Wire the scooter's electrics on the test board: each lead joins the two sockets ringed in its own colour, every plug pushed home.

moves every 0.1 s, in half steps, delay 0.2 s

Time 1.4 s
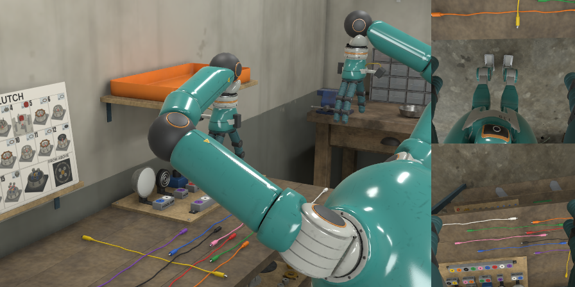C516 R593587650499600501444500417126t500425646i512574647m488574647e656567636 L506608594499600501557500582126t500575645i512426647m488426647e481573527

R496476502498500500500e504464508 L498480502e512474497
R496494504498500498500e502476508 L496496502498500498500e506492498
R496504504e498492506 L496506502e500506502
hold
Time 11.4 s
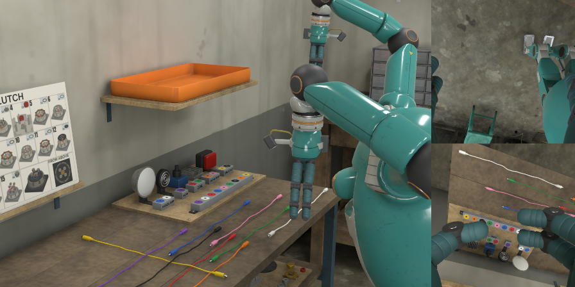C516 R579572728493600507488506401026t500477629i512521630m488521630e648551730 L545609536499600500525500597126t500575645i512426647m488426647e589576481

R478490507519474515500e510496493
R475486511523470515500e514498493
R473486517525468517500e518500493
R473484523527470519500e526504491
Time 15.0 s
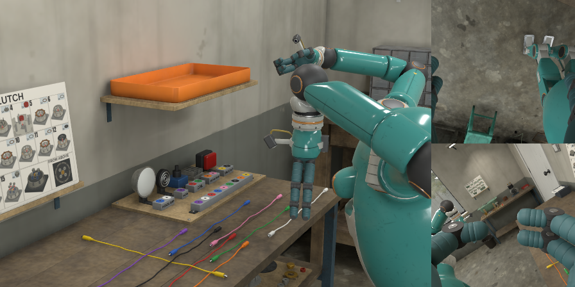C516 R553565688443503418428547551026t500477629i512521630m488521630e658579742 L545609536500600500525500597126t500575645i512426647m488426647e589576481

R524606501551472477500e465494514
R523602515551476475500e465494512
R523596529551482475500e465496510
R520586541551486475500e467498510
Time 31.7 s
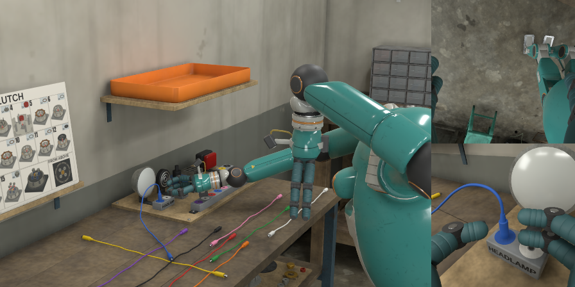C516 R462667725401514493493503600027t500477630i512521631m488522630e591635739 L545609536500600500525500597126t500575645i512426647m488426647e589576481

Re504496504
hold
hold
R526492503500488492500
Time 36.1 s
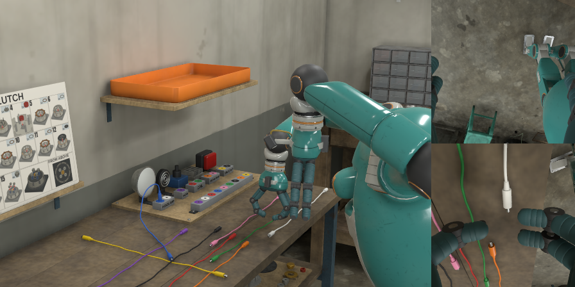C516 R540675674490598485585500448027t500477630i512521631m488521630e588610744 L545609536500600500525500597126t500575645i512426647m488426647e589576481

R506520504
R514540507500498498500
R516544507
R512538507
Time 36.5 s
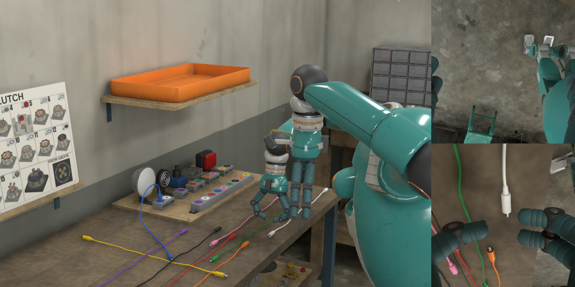C516 R542680675491598485586500448027t500477630i512521631m488521630e589612745 L545609536500600500525500597126t500575645i512426647m488426647e589576481

R508532504
R504526500e500508498
R500520500
R498514500
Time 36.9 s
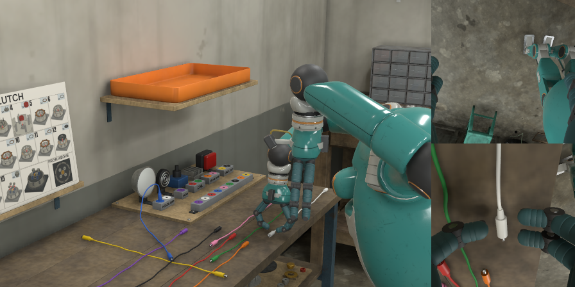C516 R544687675492598485586499448027t500477630i512521631m488521630e590616745 L545609536499600500525500597126t500575645i512426647m488426647e589576481

hold
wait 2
R500498500
R500494502i500500501
R500494504
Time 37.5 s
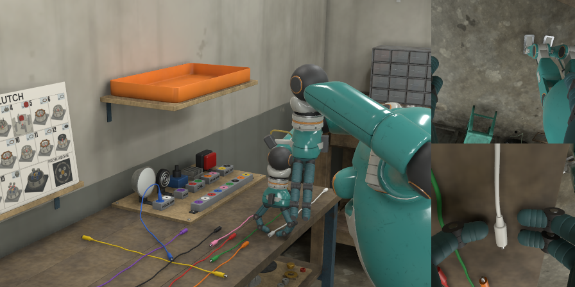C516 R543689675491599485586500448027t500477630i512521630m488521630e590616744 L545609536500600500525500597126t500575645i512426647m488426647e589576481

R502498504
R502504502
R500508502
hold
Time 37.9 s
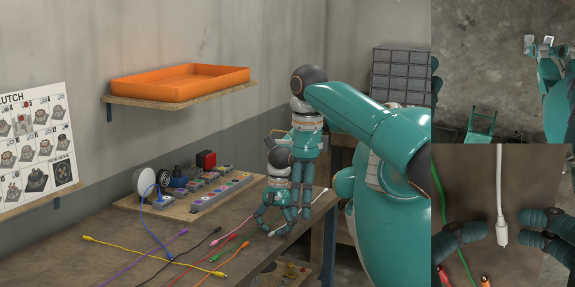C516 R544688676491598485586500448027t500477630i512521631m488521630e591616745 L545609536500600500525500597126t500575645i512426647m488426647e589576481

hold
Rt500505500i500496501m500496500
Rm500495500
Rt500505500i500496501m500495500
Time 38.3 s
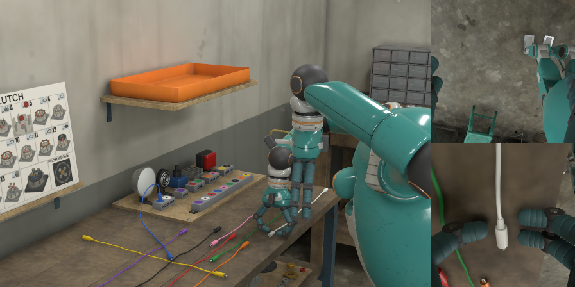C516 R544689676491598485586500448025t500478630i512520630m488521630e591616745 L545609536500600500525500597126t500575645i512426647m488426647e589576481

Rt500503500i500496501m500495500
Rt500503500i500496501m500495500
Ri500496500m500495500
Rt500503499i500496500m500495500
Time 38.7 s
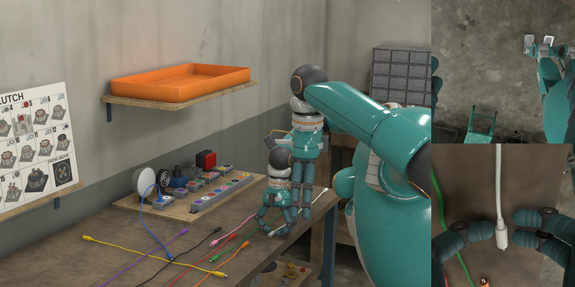C516 R544689676491598485586500448014t500484630i512515630m488514630e591616745 L545609536500600500525500597126t500575645i512426647m488426647e589576481

Rt500504499i500496500m500495500
R500502500t500504500i500496501m500495500
Rt500499500i500496501m500501500
Ri500496501m500501500
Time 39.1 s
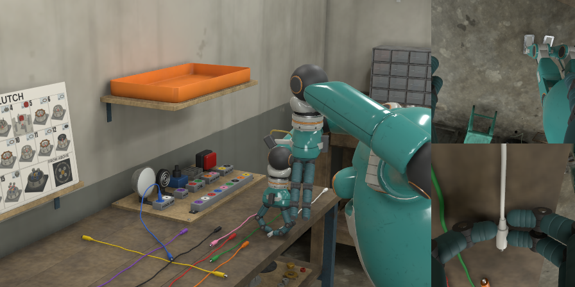C516 R544689676491598485586500448006t500487630i512510630m488510631e591616745 L545609536500600500525500597126t500575645i512426647m488426647e589576481

Rt500504498i500498499m500496498
Rt500513492i500493495m500489494
Rt500519487i500488492m500484490
Rt500520485i500485490m500482488
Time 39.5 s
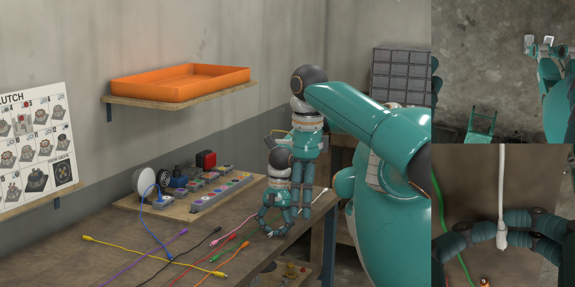C516 R544689676491599485586500448004t500487629i512508629m488509630e591616745 L545609536500600500525500597126t500575645i512426647m488426647e589576481

R500494500t500519487i500487492m500483490
R500488500t500516490i500490495m500485492
R500484500t500515490
R500480500
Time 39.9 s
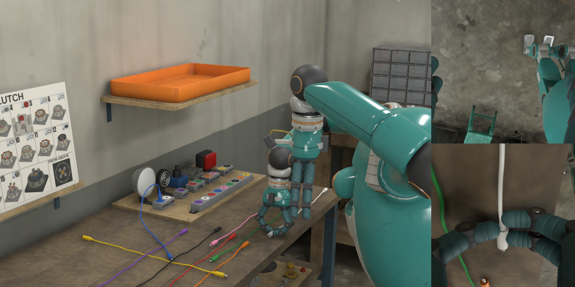C516 R544688676491599485586500448002t500489629i512507629m488510631e591615745 L545609536500600500525500597126t500575645i512426647m488426647e589576481

R498476498
R498474498
R500482500
hold
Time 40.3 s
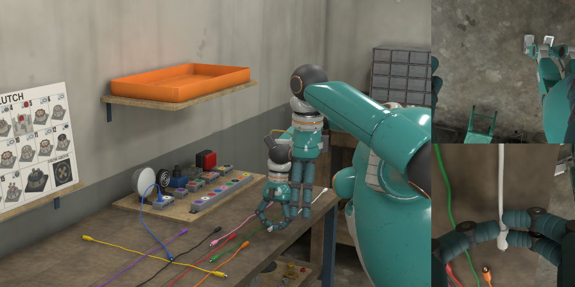C516 R544683676491598485586500448003t500489629i512507630m488510631e591613745 L545609536500600500525500597126t500575645i512426647m488426647e589576481

hold
hold
R490468497502492498500
R482430495506480496500
R472406493512466495500
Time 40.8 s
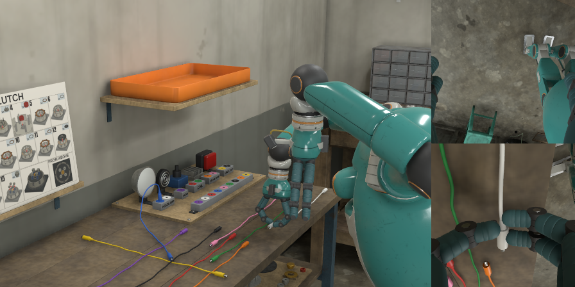C516 R544681676492599485586499449003t500489629i512507630m488510631e590611745 L545609536500600500525500597126t500575645i512426647m488426647e589576481

R468400490516456493500e440446467
R467402488520448493500t500517488i500488493m500483490
R467414486522444495500t500515490i500489494m500485492
R467420486524444497500
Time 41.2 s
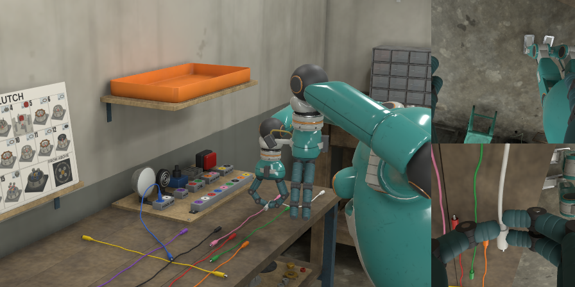C516 R538661674498600494597500475002t500489629i512507629m488510631e578600739 L545609536499600500525500597126t500575645i512426647m488426647e589576481

R467424486524444499500m500485491
R467426486522444501500e460442456
R465426486522444505500e474428461
R465428486522444507500e484422461
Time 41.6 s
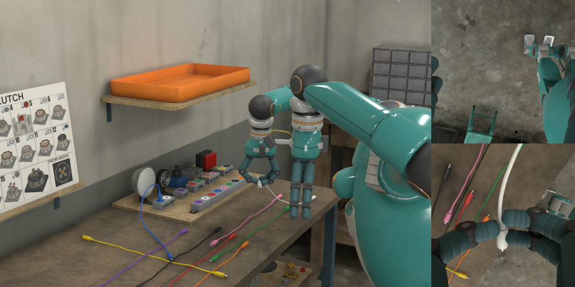C516 R531643672498599511598500519002t500488630i512507630m488509631e567590729 L545609536500600500525500597126t500575645i512426647m488426647e588576481

R463428486522442509500e492428466
R461430486519442513500e501434472
R461430486517442515500e507446480
R461432488515444515500e511462491
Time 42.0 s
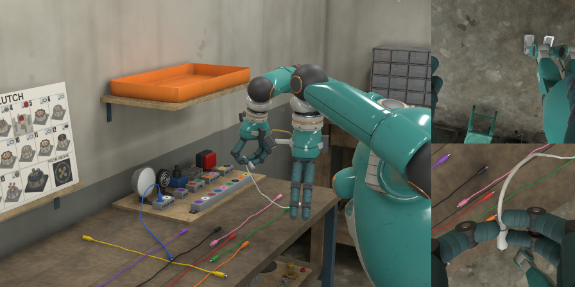C516 R522627669483596524581500559002t500488630i512507630m488509631e565574721 L545609536500600500525500597126t500575645i512426647m488426647e589576481

R457434488513444517500
R455432486511442521500
R455438488509444520500
R450434489509444522500
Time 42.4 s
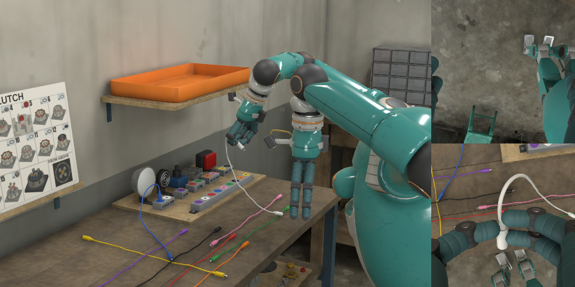C516 R513611666461589522549500587002t500488630i512507630m488509631e568567720 L545609536500600500525500597126t500575645i512426647m488426647e589576481

R446438493507444522500
R438444501503442524500
R431458514499442524500t500517488i500488493m500484490
R438500543497444526500t500519486i500487491m500482489
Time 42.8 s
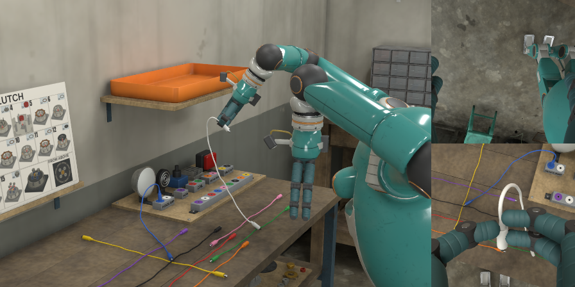C516 R501597663440579505508500600002t500488630i512507630m488509631e572568725 L545609536500600500525500597126t500575645i512426647m488426647e589576481

R450544570494446530500t500520484i500485490m500481487
R470572585490452532500t500521484m500480487
R483582587488460529500
R488586585486474531500i500485490
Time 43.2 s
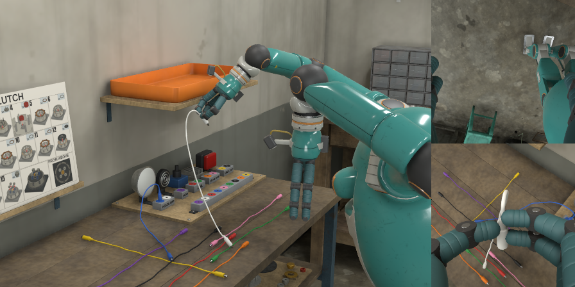C516 R488599673428565475467500595002t500489630i512506630m488509631e584583740 L545609536500600500525500597126t500575645i512426647m488426647e589576481

R486584583484488531500t500520485i500486491m500481488
R486582579486502529500t500518487i500488492m500482489
R486574571489516527500t500516489i500489494m500484491
R489562556491520522500e524560509
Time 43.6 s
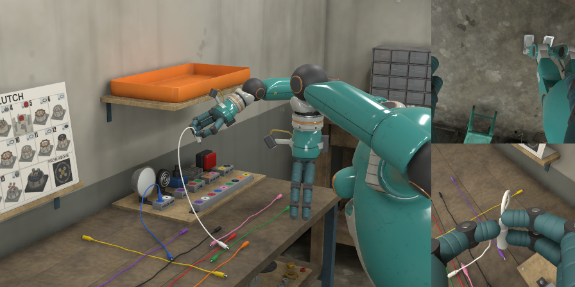C516 R484617692420544458454500589002t500489630i512507630m488509632e599596749 L545609536499600500525500597126t500575645i512426647m488426647e589576481

R490548542493522518500t500517488i500488493m500483490e518584505
R484546541495526516500i500489493m500484490e512606497
R479552549497530516500i500488493m500483490e511628485
R473564563497530516500e508640468
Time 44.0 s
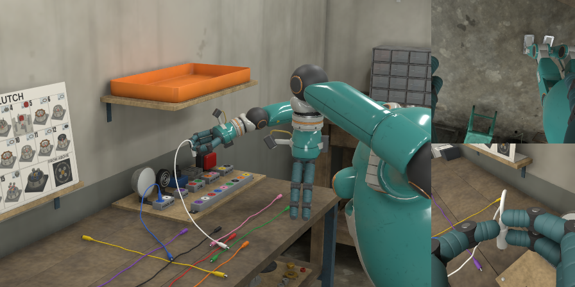C516 R481629704409528469468500595002t500488630i512507630m488509632e603613750 L545609536500600500525500597126t500575645i512426647m488426647e589576481

R466574572497530514500t500519485i500486491m500482488e501646450
R458580572499522510500t500521484i500485490m500480487e489620443
R450582570502512504500t500522483i500484489m500479486e472564458
R447570557e457510478
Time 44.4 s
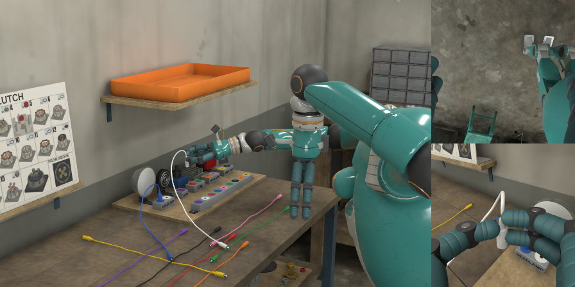C516 R474644719402518488488501599002t500488630i512506630m488509632e603641741 L545609536499600500525500597126t500575645i512426647m488426647e589576481

R448562543500500500500e448482489
R450546531e444474489
R455536518
R470520508
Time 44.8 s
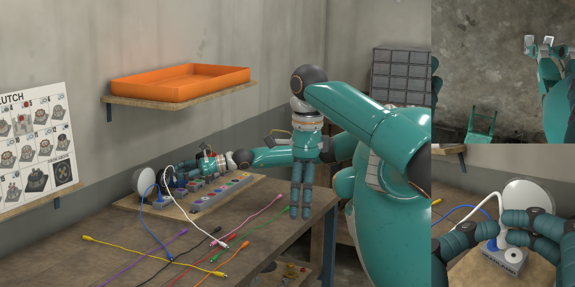C516 R462659731402516491491500600002t500489630i512506630m488509632e593640738 L545609536500600500525500597126t500575645i512426647m488426647e589576481

R488508503t500521484i500485490m500480487
R498502502t500518487i500488492m500483489
Rt500517488i500489493m500484490
hold
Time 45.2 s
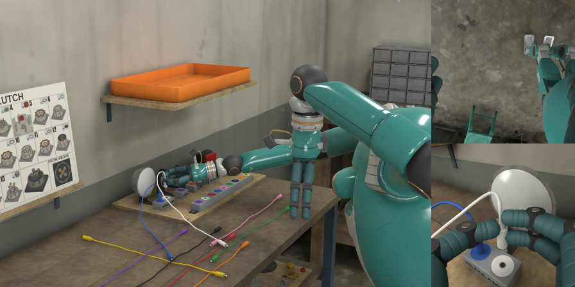C516 R457662732402516492491500600002t500489630i512506630m488509632e588637736 L545609536500600500525500597126t500575645i512426647m488426647e589576481

hold
hold
hold
hold
hold
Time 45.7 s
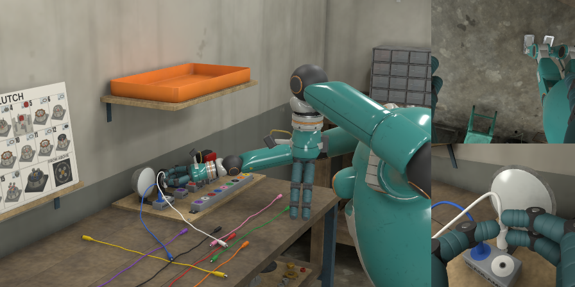C516 R457662732402517492492500600002t500488630i512506630m488509632e588637736 L545609536500600500525500597126t500575645i512426647m488426647e589576481

hold
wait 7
R502508498504500502500
R506514496508500504500
R508518496508498506500
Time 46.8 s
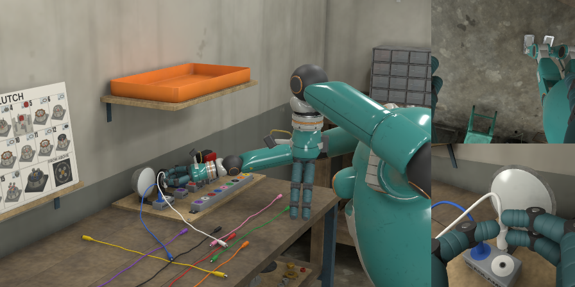C516 R457662732402516492492500600002t500488630i512506630m488509632e588638736 L545609536500600500525500597126t500575645i512426647m488426647e589576481

R508516496506498504500
R504514498
R500514500
R498512500
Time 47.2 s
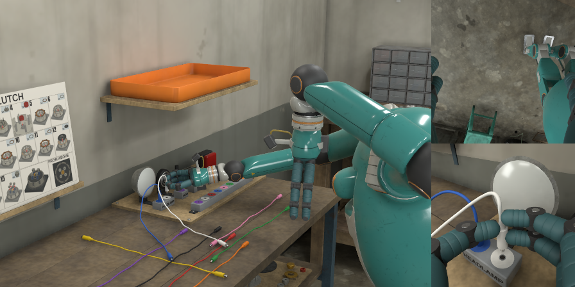C516 R458666732401514492491494599002t500488630i512506630m488509632e589642734 L545609536500600500525500597126t500575645i512426647m488426647e589576481

R498510500
R498508500
R500508500
R500508500
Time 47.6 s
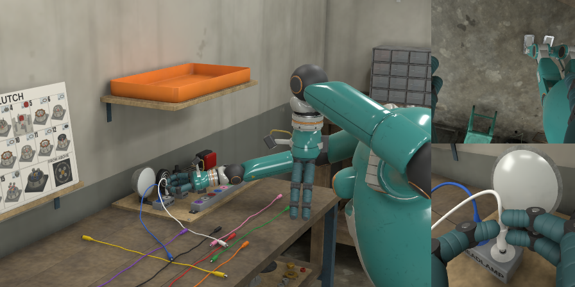C516 R458669732401514492491494599002t500488630i512506630m488509632e588642734 L545609536500600500525500597126t500575645i512426647m488426647e589576481

R502512500
R504516500t500518487i500488492m500483489
R504526500t500520485i500486491m500481488
R504532500t500521483i500485490m500480486
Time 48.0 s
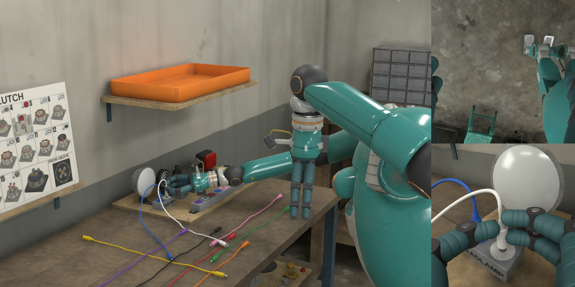C516 R458670732401513492491494599002t500488631i512506630m488509632e588643733 L545609536499600500525500597126t500575645i512426647m488426647e589576481

R504536500t500522482i500484489m500479485
R504532500
Rm500479486
hold
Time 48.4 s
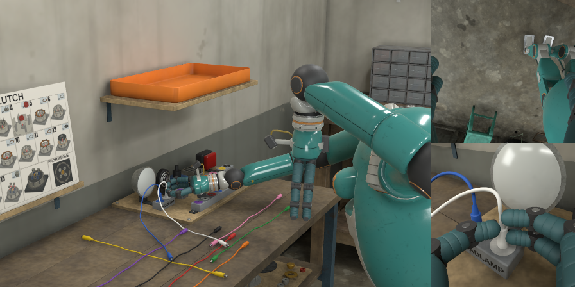C516 R458671732401511492491494599002t500489630i512506630m488509632e587643732 L545609536499600500525500597126t500575645i512426647m488426647e589576481

hold
R504522500
R502512500
R502506500
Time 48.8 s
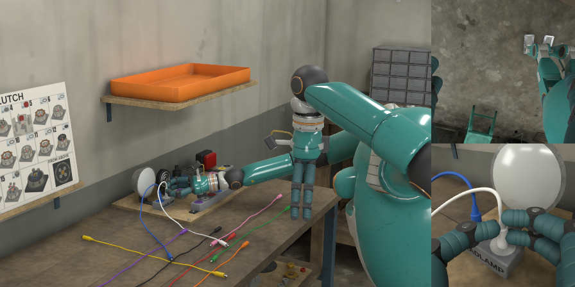C516 R458671732401512492491494599002t500489630i512506630m488509632e587643732 L545609536500600500525500597126t500575645i512426647m488426647e589576481

R502498500
hold
R500498500
Rt500521483i500485490
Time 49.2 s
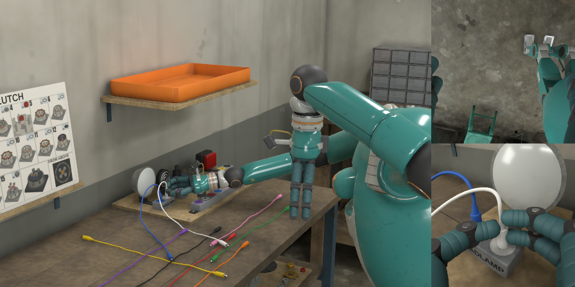C516 R458671732401514492491494599002t500489631i512506630m488509633e588643733 L545609536500600500525500597126t500575645i512426647m488426647e589576481

Rt500519485i500486491m500481487
Rt500518487i500488493m500483489
Rt500511491i500494495m500489492
R502500500t500499496i500506499m500502496
R504500500t500490500i500514501m500511498
R508500500t500488501i500515501m500512499
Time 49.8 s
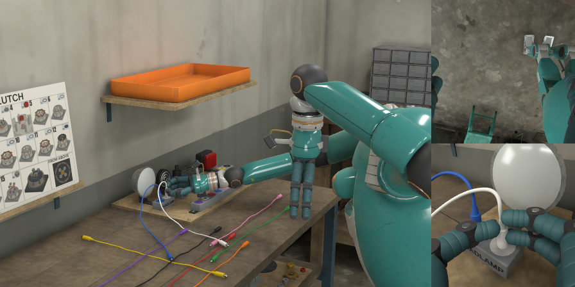C516 R458671732401513492491494599003t500488630i512507629m488510631e588643733 L545609536499600500525500597126t500575645i512426647m488426647e589576481

R518496501t500491501
R528490501i500504500
R536482504m500501500
R538478502
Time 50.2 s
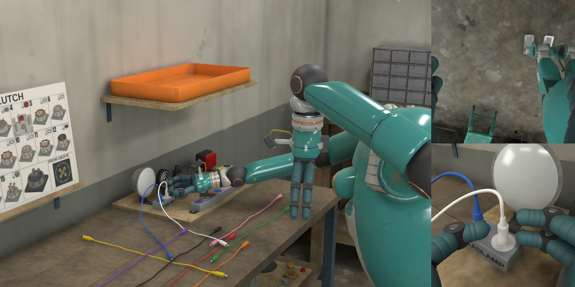C516 R462670732401514492491494599026t500477630i512521630m488521631e592644735 L545609536500600500525500597126t500575645i512426647m488426647e589576481

R534480502
R526484501t500501500
R514492501
hold
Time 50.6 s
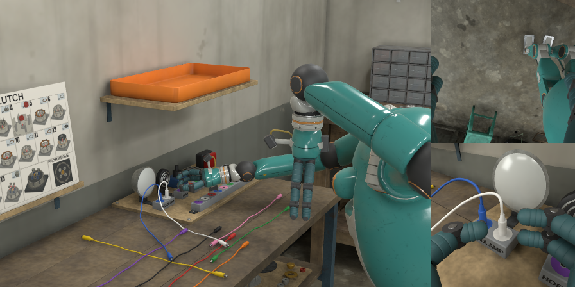C516 R469665733401514492491494599027t500477630i512521630m488521631e601646738 L545609536500600500525500597126t500575645i512426647m488426647e589576481

R500500500
hold
R504498500500500498500
R530494504501500488500e527478523
R556486505501498474500e546444544
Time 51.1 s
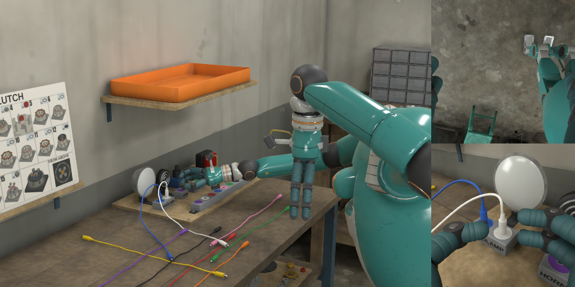C516 R470664733401514492491494599026t500478629i512521630m488521631e602646738 L545609536500600500525500597126t500575645i512426647m488426647e589576481

R564482501504496460500e535394558
R562482499505492446500e511352557
R560488501505492440500
R560486499507490438500
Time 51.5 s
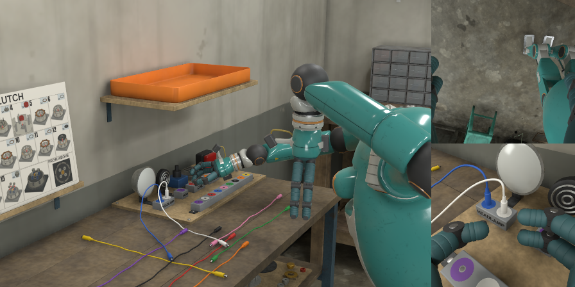C516 R483662733410541490486494599026t500478629i512521630m488521631e609626749 L545609536499600500525500597126t500575645i512426647m488426647e589576481

R560484493507486440500
R563484483509482440500
R559488473511478442500
R554488465513476443500
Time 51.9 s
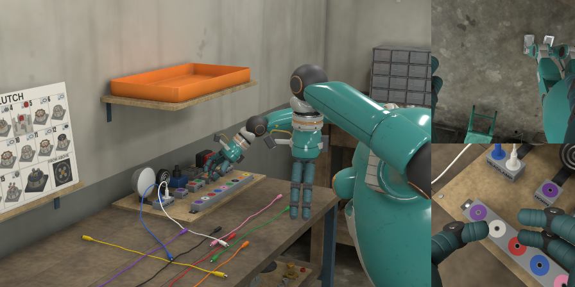C516 R497660731438577487475496597026t500478629i512521630m488521631e607607751 L545609536500600500525500597126t500575645i512426647m488426647e588576481

R543494450517472447500
R529500435519468449500
R510506424520466453500
R494510420524462459500
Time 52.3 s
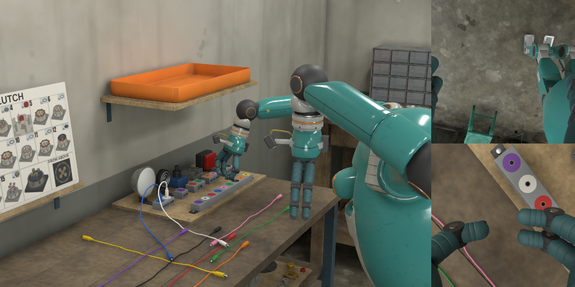C516 R508659721476596489454499589026t500478629i512521630m488521631e594604748 L545609536500600500525500597126t500575645i512426647m488426647e588576481

R486516419524458465500
R482520423524456471500
R486526429521458479500
R491530437515464485500
